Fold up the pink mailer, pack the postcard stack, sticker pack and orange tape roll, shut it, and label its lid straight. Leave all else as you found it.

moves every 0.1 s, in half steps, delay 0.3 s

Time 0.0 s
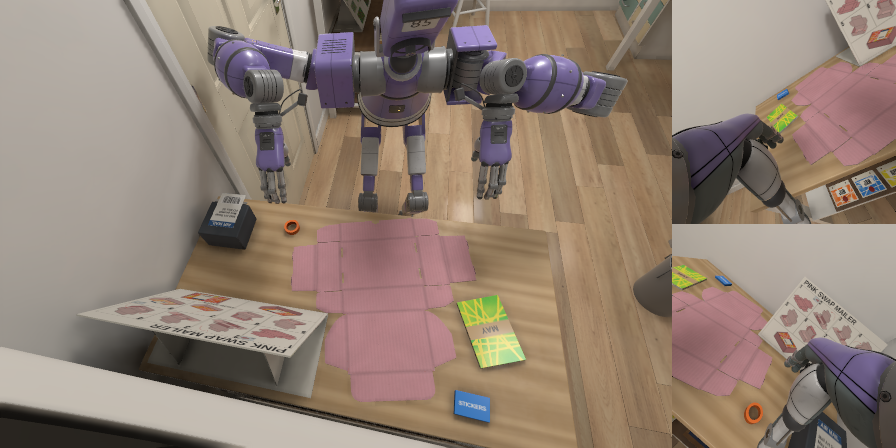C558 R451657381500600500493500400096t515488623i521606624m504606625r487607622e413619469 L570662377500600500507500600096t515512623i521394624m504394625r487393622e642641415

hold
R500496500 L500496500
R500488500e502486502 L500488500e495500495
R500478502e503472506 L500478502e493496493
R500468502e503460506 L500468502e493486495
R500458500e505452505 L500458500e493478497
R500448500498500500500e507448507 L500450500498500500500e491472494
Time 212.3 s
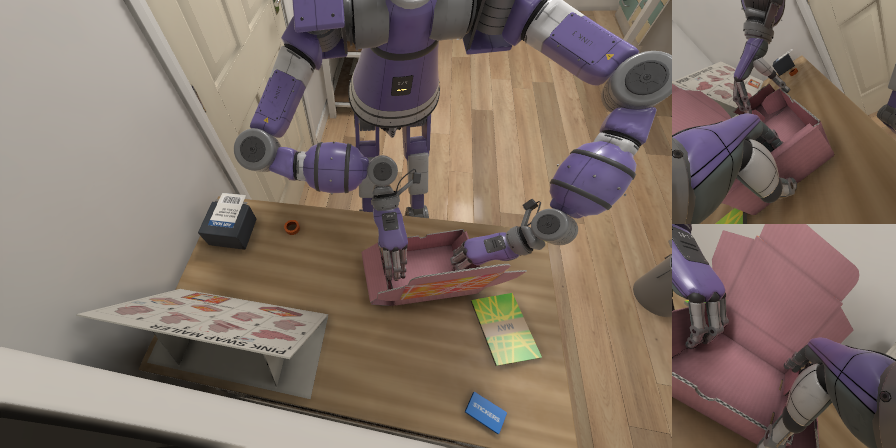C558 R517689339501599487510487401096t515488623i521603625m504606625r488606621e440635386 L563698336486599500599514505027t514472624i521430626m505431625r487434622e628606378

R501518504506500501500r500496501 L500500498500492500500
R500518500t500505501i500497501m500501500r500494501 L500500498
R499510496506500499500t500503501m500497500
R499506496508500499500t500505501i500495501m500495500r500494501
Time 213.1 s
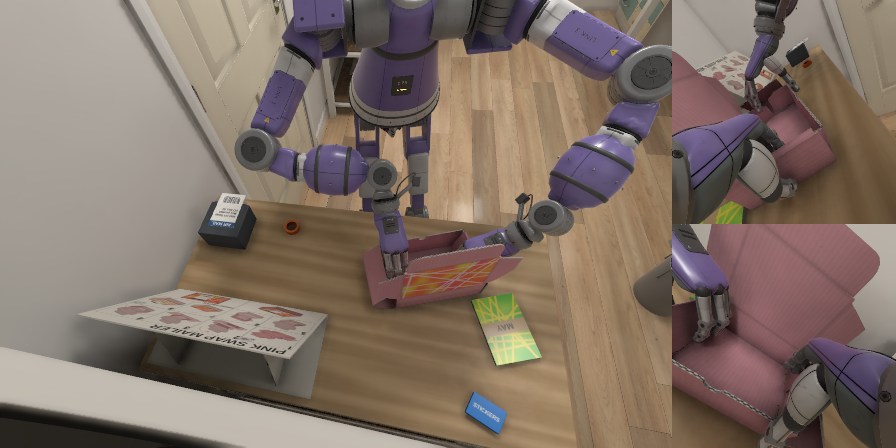C558 R518691339501599489510489401093t515493624i521600626m504601625r488603621e441635385 L563698336487599497598514516028t515473624i521429626m504431625r488433622e630605380

R500508498506500499500t500510501i500495500m500497500r499492501
Rt500511501m500496500
Rt500510500i500495500
Rt500509500i500496500m500497500r500497500
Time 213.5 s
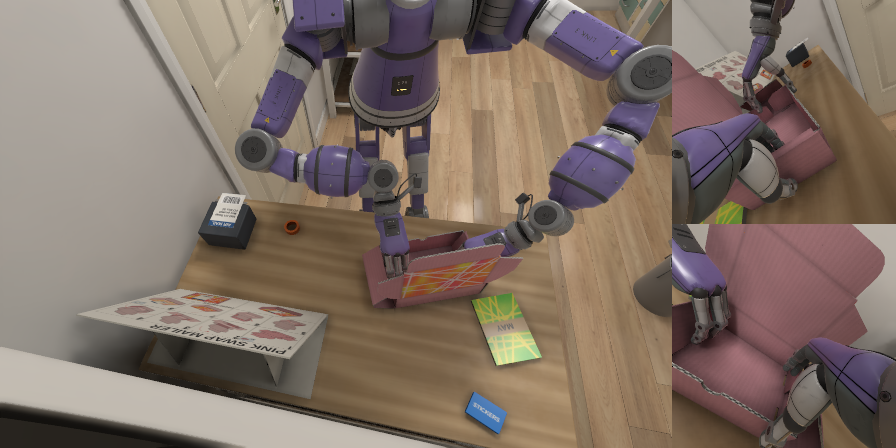C558 R518691338501600491511491401084t515498625i520597626m504598625r488598621e441635385 L563698336487599497598514516028t515473624i521429626m504431625r488433622e630605380

Rt500508500i500495501m500496500r500497500
Rt501509499i500494500m500495500r500496500
Rt501504499i500497500m500496500r500496500
R500498500t500500499i500500499m500498500
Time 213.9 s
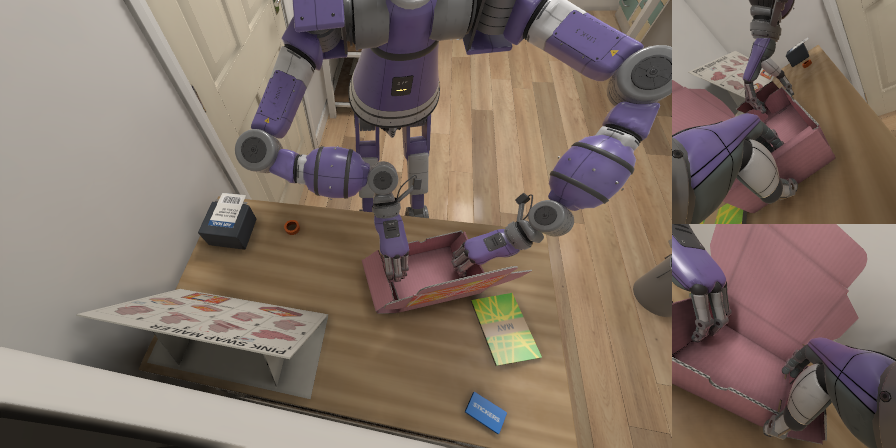C558 R518692338501600493511493401067t515509626i520589626m504593625r487592621e441635385 L563698336487599497598514516028t515473624i521429626m504431625r488433622e630605380

R500490500t500492500i500506500m500504500r500503501
R500482502t500481500i500511500m500512500r500509501
R500478502t500477499i501517499m500516500r500518500
R502480502t500481498i501512499m500512500
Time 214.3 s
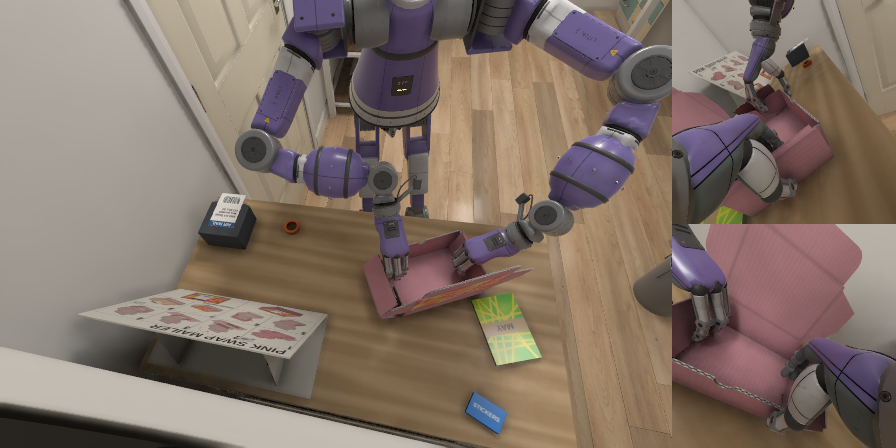C558 R518691338501600493511493401058t516514625i520585626m504589625r487588621e441635385 L563698336487599497598514516029t515473624i521429626m504431625r488433622e630605380

R515488503494492499500i500508498e502494491
R529500505489484498500i500503499m500502500
R533506502489482498500r500501500
R528504499492486500500
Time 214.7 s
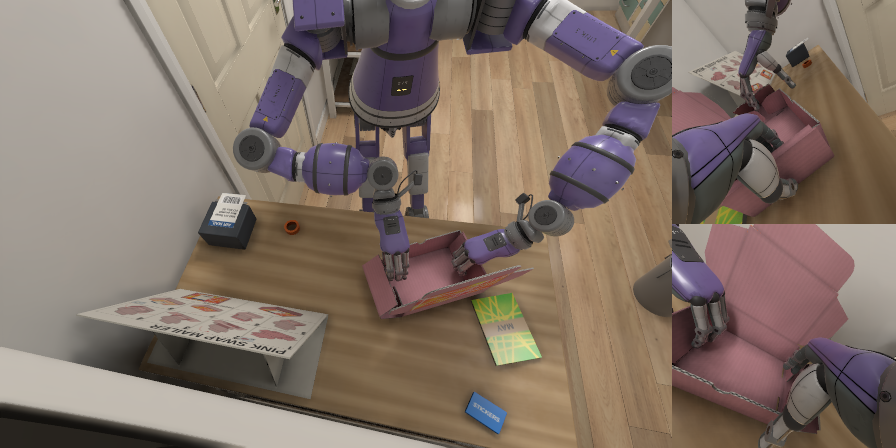C558 R518687338501600493511493401096t515491624i521603625m504604626r487604622e441633384 L563698336487599497598514516029t515473624i521429626m504431625r488433622e630605380

R515504495494494499500
R507502493
R504502491
R504500491
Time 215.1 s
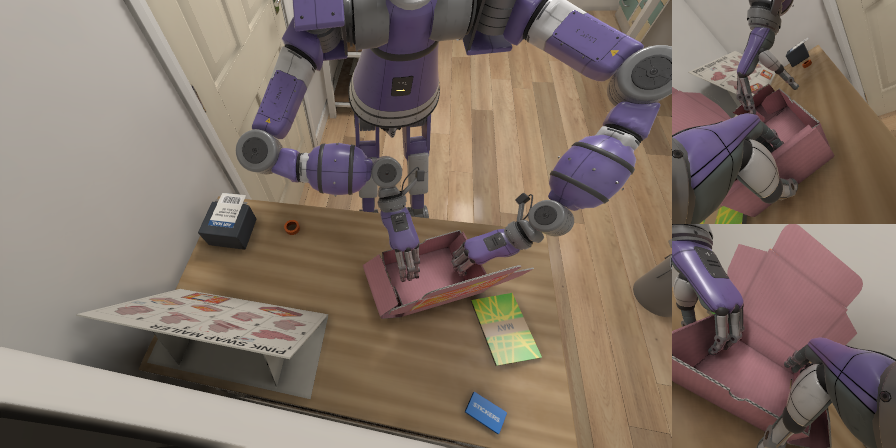C558 R524687338503599487521486403096t515488623i521605624m504606626r487607622e443634383 L563698336487599497598514516029t515473624i521428626m504431625r488433622e630605380

R502502491
R502502491
R502502491
R502500491
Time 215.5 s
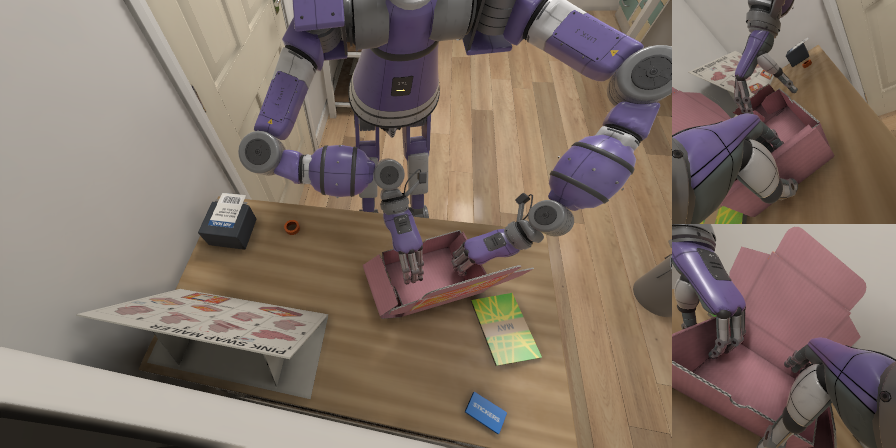C558 R525688337504599485522485404096t515488623i521605624m504606626r487607622e444635382 L563698336487599497598514516029t515473624i521428626m504431625r488433622e630605380

hold
hold
R500502500
hold
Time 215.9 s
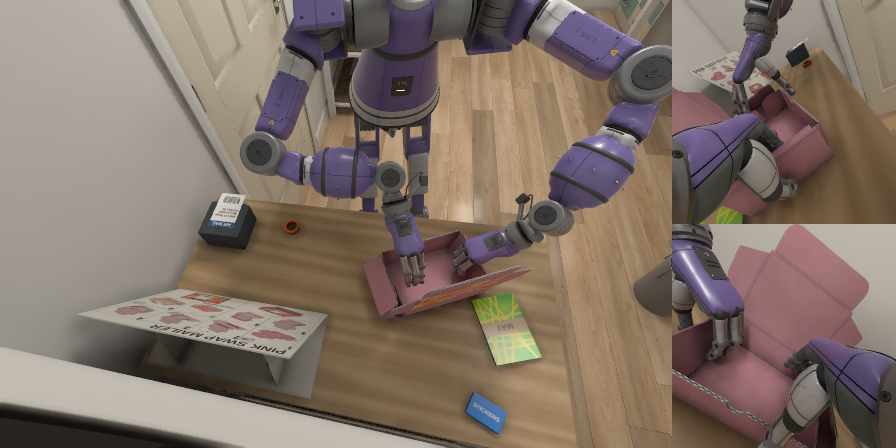C558 R526688335504599485521485404096t515488623i521605624m504606626r487607622e445634382 L563698336487599497598514516029t515473624i521428626m504431625r488433622e630605380

hold
hold
R491500496500498500500
R480500490
R473500487500498500500
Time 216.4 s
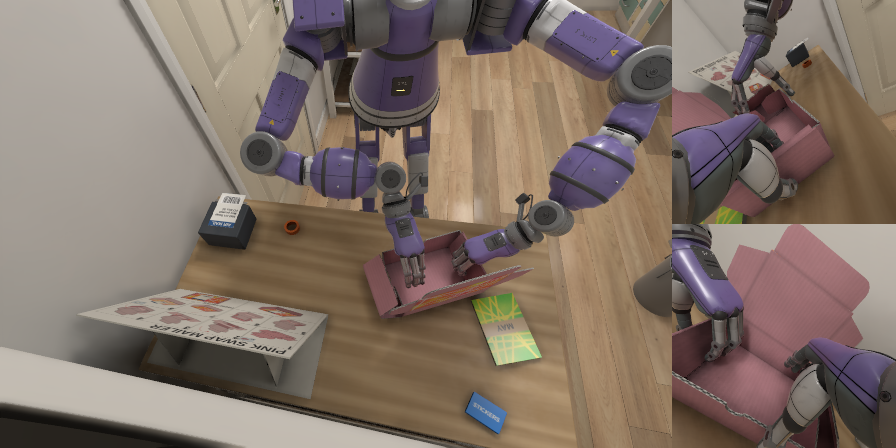C558 R526688335504599485521485404096t515488623i521605624m504606626r487607622e445635382 L563698336487599497598514516029t515473624i521428626m504431625r488433622e630605380

R475502486500496500500
R475502486
R477500488500498500500e482484503
R484500493
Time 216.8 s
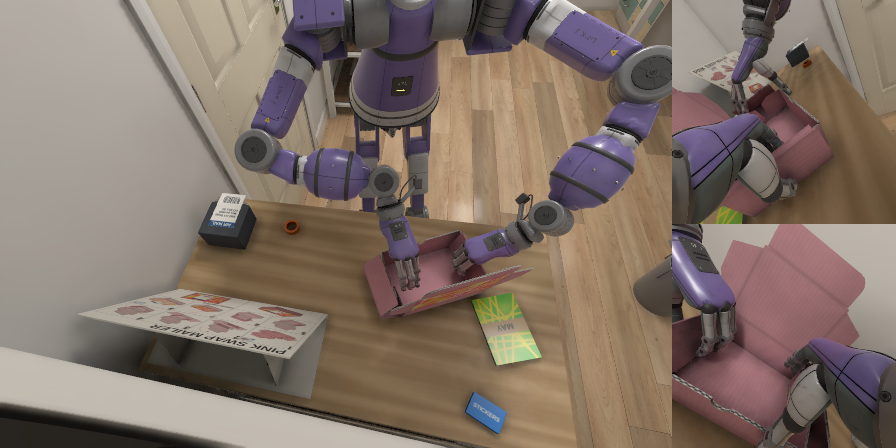C558 R521688332504599485523485404096t515487623i521605624m504606626r487607622e441633383 L563698336487599497598514516029t515473624i521428626m504431625r488433622e630605380

hold
R500504500502500500500
R502508502504500501500t499501501
R502510502506500501500
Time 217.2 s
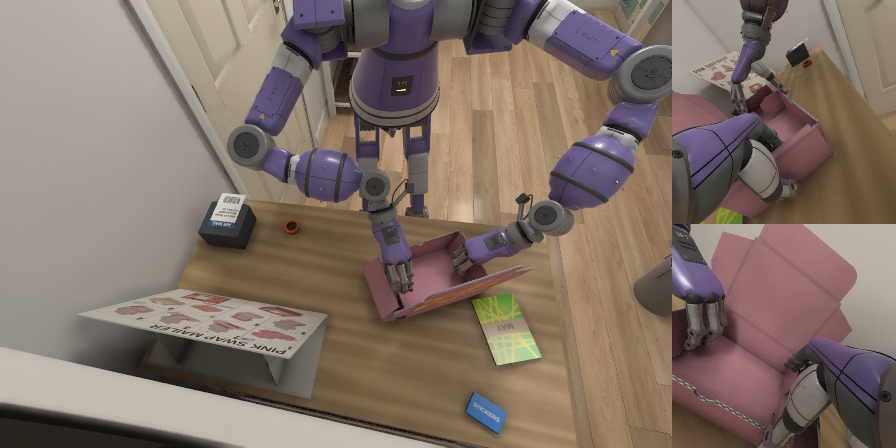C558 R518688331504599485524485404096t515487623i521605624m504606626r487607622e438631384 L563698336487599497598514516029t515473624i521428626m504431625r488433622e630605380

R502510502507500503500
R502514502509500502500
R502518502t501501501
R500518500508500500500
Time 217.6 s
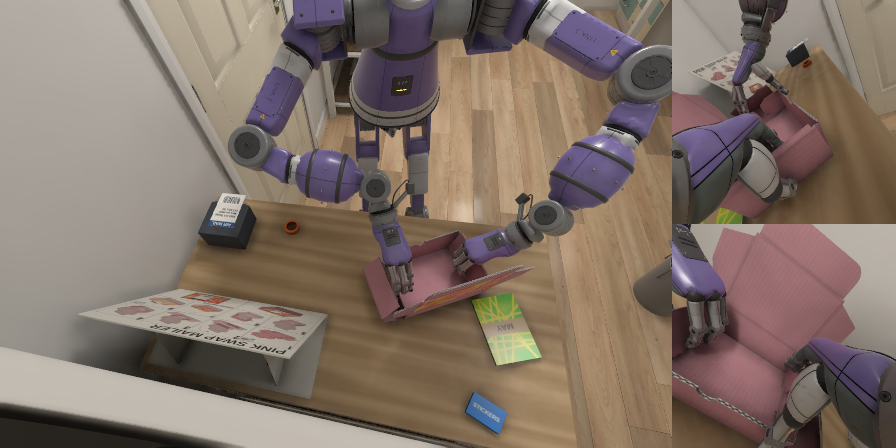C558 R518689331503599488524488404096t514487622i521605624m504606626r487608621e439631383 L563698336487599497598514516029t515473624i521428626m504431625r488434622e630605380

Rr500497501
Rr500496501
hold
Rr500495502
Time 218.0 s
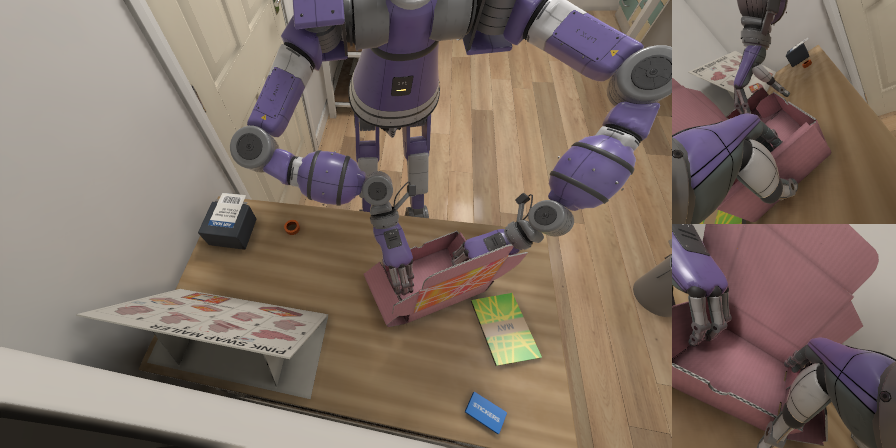C558 R519691331502600491525490404096t515488623i521605624m504606626r487609621e440631383 L563698336487599497598514516029t515473624i521428626m504431625r488434622e630605380

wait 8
Rr501499500
Rr501500500
hold
hold
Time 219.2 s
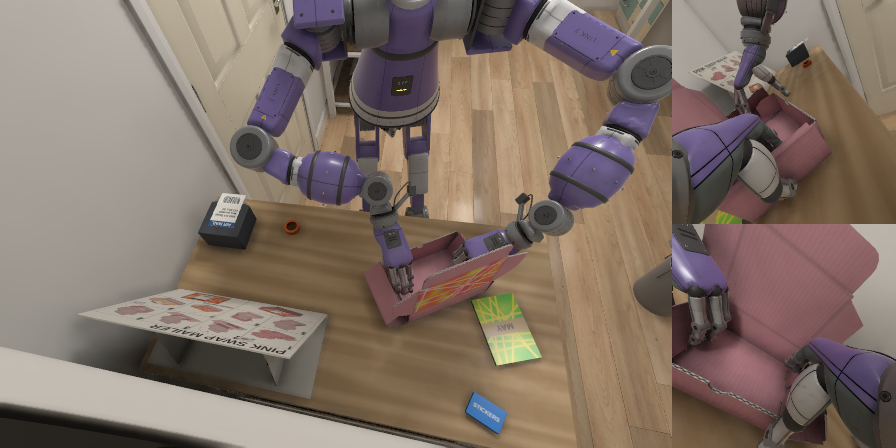C558 R519691331502600491524490404096t515488623i521605624m504606626r487605622e440631383 L563698336487599497598514516029t515473624i521428626m504431625r488434622e630605380

Rr499501500
hold
hold
hold
R502504498t500504501i500499500r500498500
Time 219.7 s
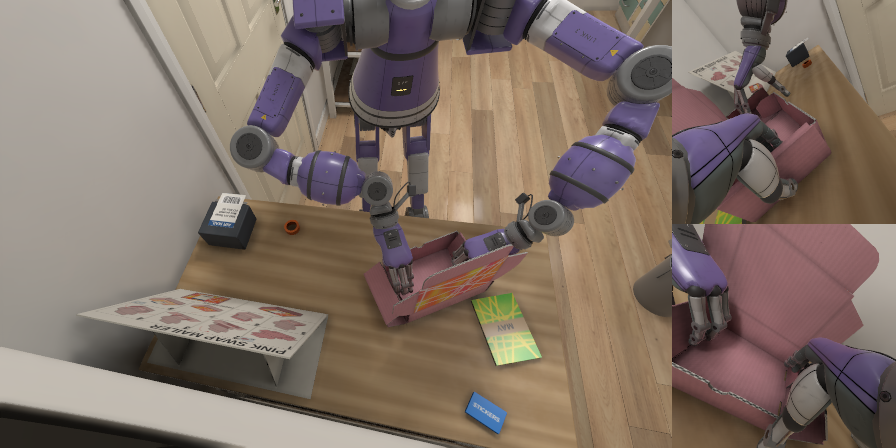C558 R519691331502600491524491403096t515488623i521605624m504606626r488606622e440631383 L563698336487599497598514516029t515473624i521428626m504431625r488434622e630605380

R501504494t500506501i500497501m500498500
R502504489i500495501m500495500r500496500
R502504489r500496500
R503504493m500496499
Rt499504501i500505499m500501500
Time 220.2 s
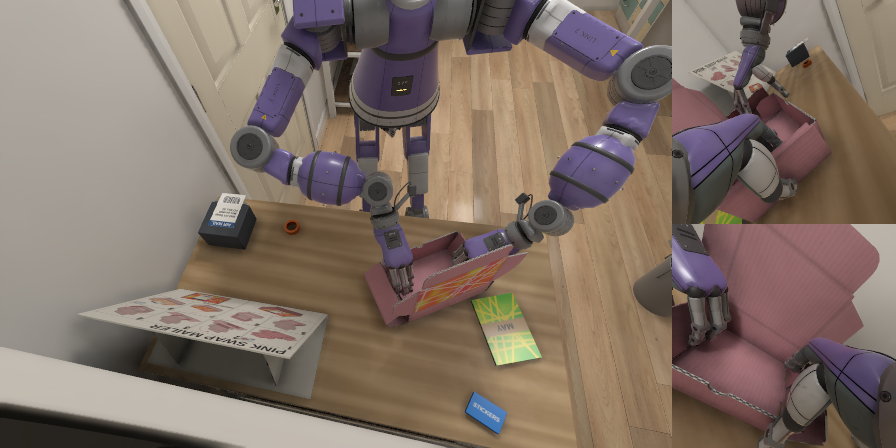C558 R519691331502600491524491403095t516493624i521601626m504605626r488604622e441631382 L563698336487599497598514516029t515473624i521428626m504431625r488434622e630605380

Rt500509502i500503499m500499500
Rt500513502i500499500m500498501
Rt500510501i500499500m500498500r500497500
Rt500502500i500504499r500499500
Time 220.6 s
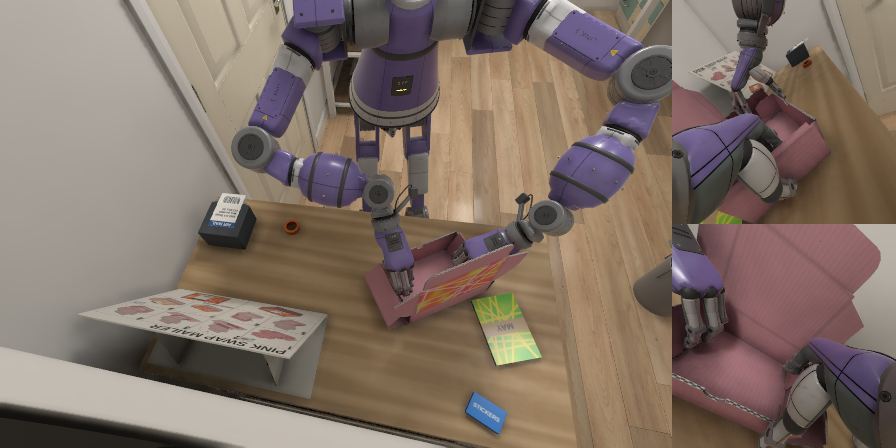C558 R519691329502600491525491403089t515496625i521597627m504602625r488600622e441631382 L563698336487599497598514516029t515473624i521428626m504431625r488434622e630605380

Rt500502500i500505499r500497500
Rt500503500i500503499m500499500 Lt499499500
Rt500501500r500501500
Rt500499499i500502499m499500500r499498500 Lt500496500i500503499m501501500r500501500
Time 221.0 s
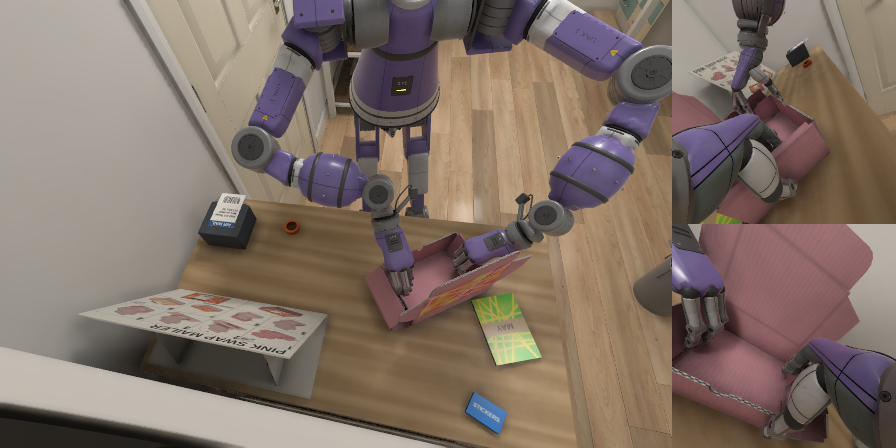C558 R519691329502600492525491403078t515504626i521594627m504599625r488599621e441631382 L563698336487599497598514516029t515473624i521428626m504431625r488434622e630605380

Rt500498499 L502500500500498500500t501486497i500509498m501504499r500502499
Rt500493500r500502500 L504500501t502475492i500515496m500508497r500504499
Rt500493500m501499500 L504500501500496500500t503469487i500519494m500510496r500505499
Rt500492499i500501499m501500500 L502500502500496500500i499518494
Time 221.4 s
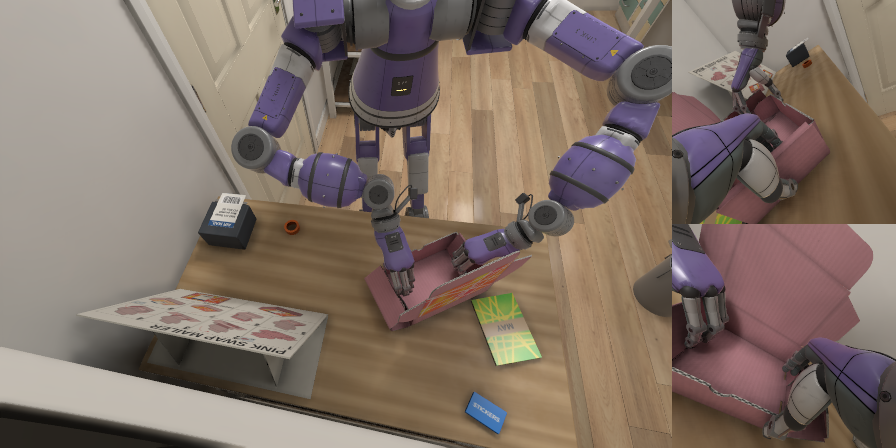C558 R519691329502600492525491403078t515505625i521597626m504599625r488598621e441631382 L563698336487599497598514516028t515473624i521428626m504431625r488435622e630605380

L502500502500496500500t502476489i499519494m501509497r500504499
L502500502500496500500t502477490r500505499
L502500502m500509497
L502498502500496500500r500504499
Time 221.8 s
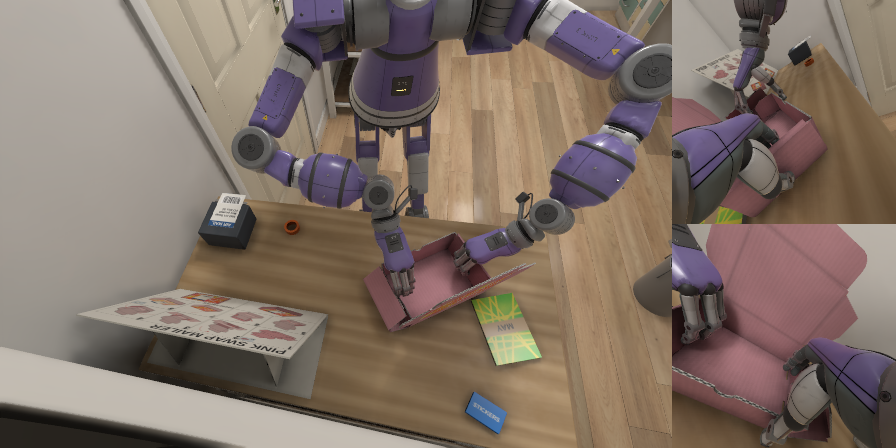C558 R519692329502600492525492403086t515497625i521598626m504599625r488600621e441631382 L564698337487599497597514519015t516463622i521432625m504435624r488438621e631605380

L504498501500496500500t502476489r500501499
L504500501500496500500
hold
Lr501505498
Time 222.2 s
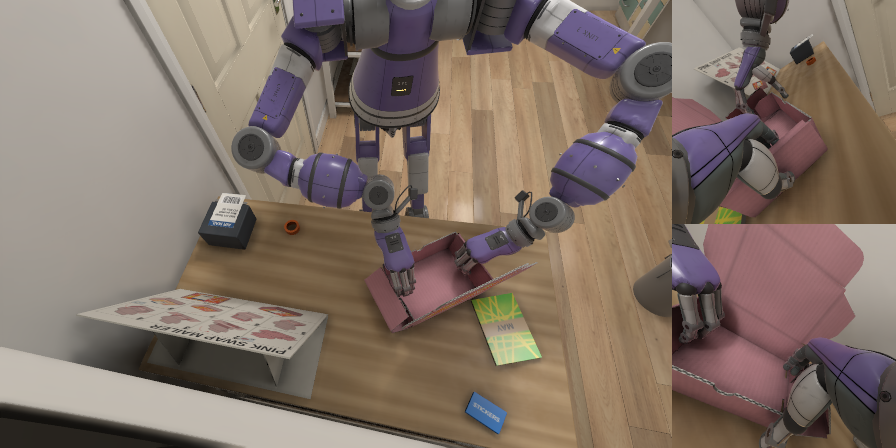C558 R519691329502600492525492403090t515494624i521599625m504599625r488600621e441631382 L564698337487599497597514521014t516464622i521433625m504436624r487439621e632604381

hold
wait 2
R500488500t500495500i500505500m500505500r500505500 L500502500
R500476500t500493499i500507499m500507500r500506500 L500504500
R509474502m500506500r500506500 L500506500
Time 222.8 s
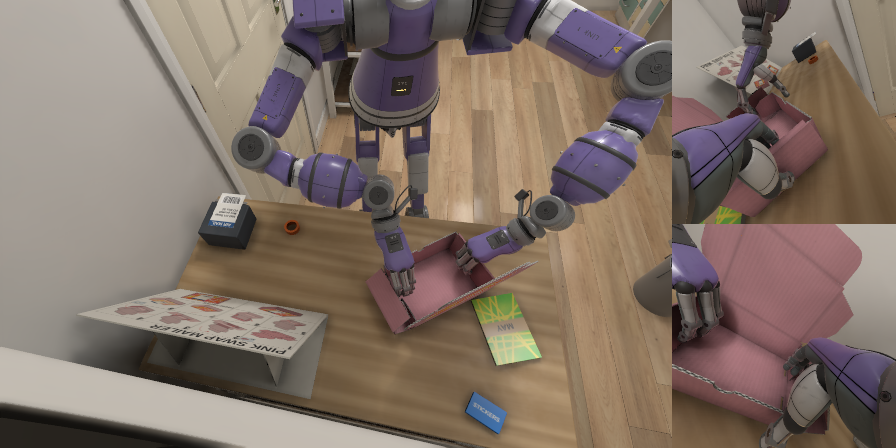C558 R519691329502600492525492403090t515494624i521599625m504599625r488600621e441631382 L565698337487599496596514523014t515463622i521433625m504436624r488439621e632604381

R520480508 L500506500
R529490513
R533494512e522502488 L500506500
R522498508
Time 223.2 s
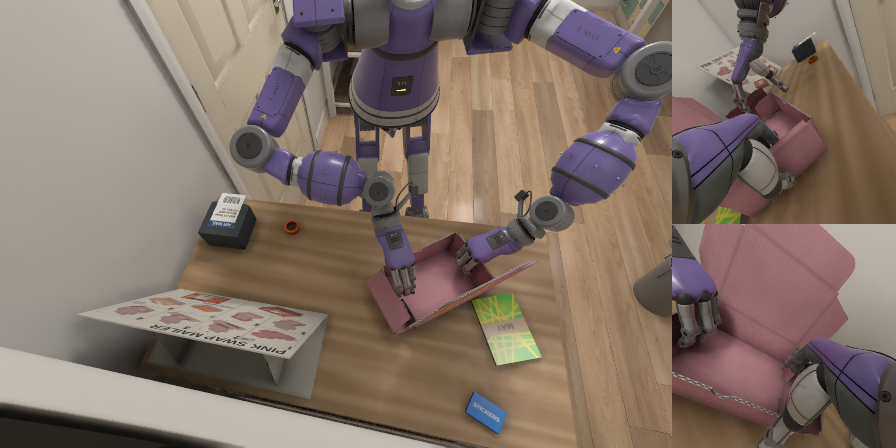C558 R520688330502600492525492403096t515488623i521605624m504605626r488606621e441630381 L565698337487599496596514523014t515463622i521433625m504436624r488439621e632605381

hold
hold
hold
hold
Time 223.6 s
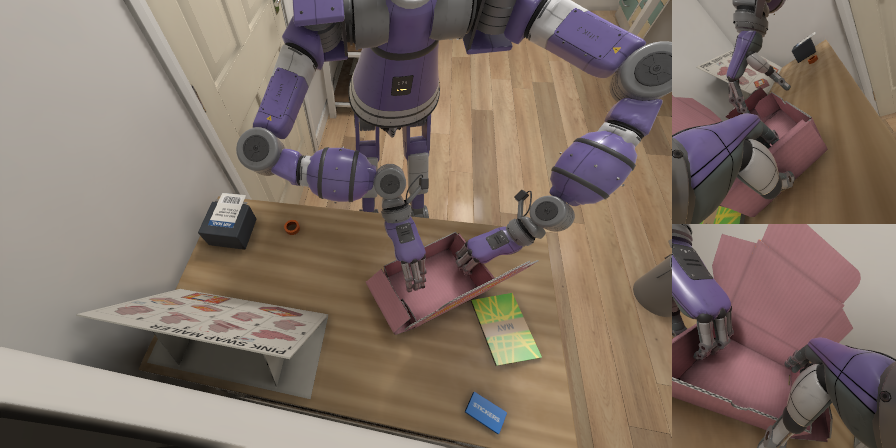C558 R526686332502600492525492403096t515488623i521606624m504606626r488607621e445630379 L565698337487599496596514523014t515463622i521433625m504436624r488439621e632605382

R499496506500506500500 L498504498502506500500
R496492513500512500500 L497504496502512500500
R497490517500514500500 L495502497500514500500
R497490517500516500500 L495502495500516500500
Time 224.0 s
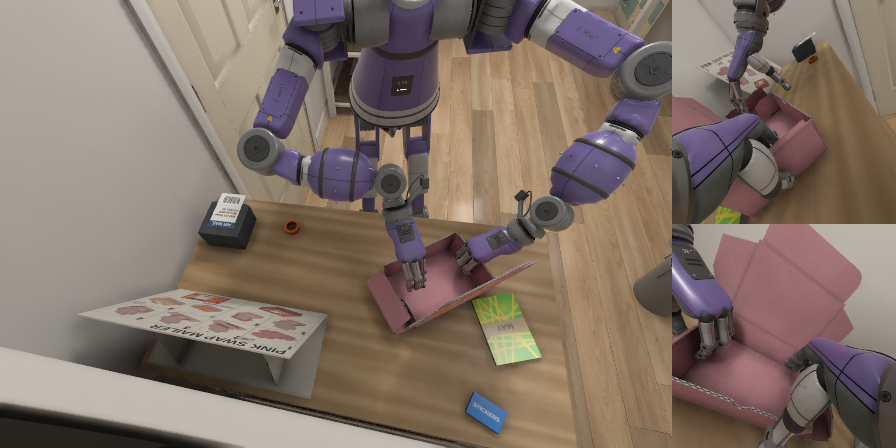C558 R525686332502600492524492403096t515488623i521606624m504606626r488607621e445630379 L565698337487599496597514522014t515463622i521433625m504436624r488439621e632605382

R497490517500516500500 L493500495500516500500
R499490514500514500500 L493500495500516500500t500477490m501507498
R499494516500514500500 L495500497500516500500
R497498517500516502500 L495500495500516500500
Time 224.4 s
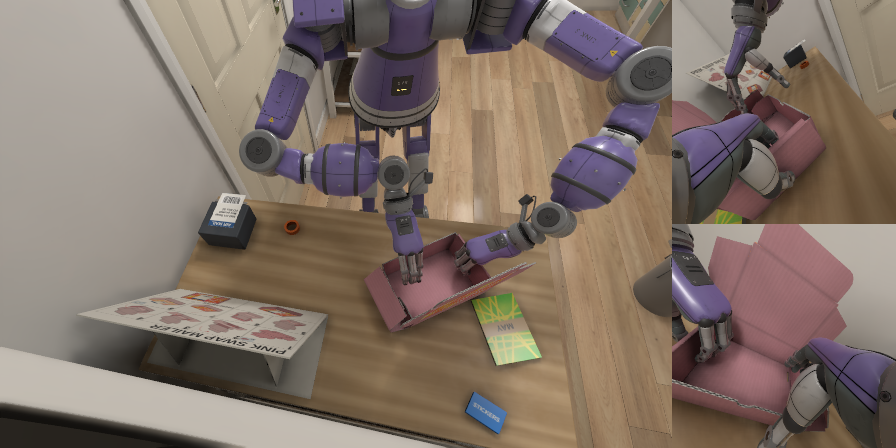C558 R525684336502600492514492401096t515488623i521606624m504606626r488607621e446632379 L564698336486599498598514512013t516463622i521433625m504437624r488440620e630606380

R497500517500516502500 L495500495500516500500
R499500514500516500500 L495500495500516500500
R499500514500514500500 L495500495500514500500
R499500514500514500500e511506496 L495500495500514500500
